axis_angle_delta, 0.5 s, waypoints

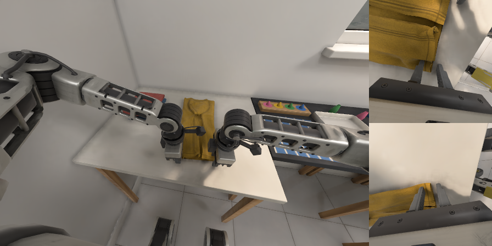R 372 -60 15, 9 8 -99, -99 -8 -10, 30. L 362 78 14, 7 -7 -100, -100 -8 -6, 32. Base. Camera 120 14 438, 70 12 -70, 17 -99 0

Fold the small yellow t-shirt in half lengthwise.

right position: 0.5 -0.1 -0.2; rotation: -0.08 -1.00 0.04 2.1; gripper: 1.6
left position: 0.5 0.1 -0.3; rotation: 0.17 -0.99 0.00 2.0; gripper: 1.9
base: 0.0 0.0 0.0
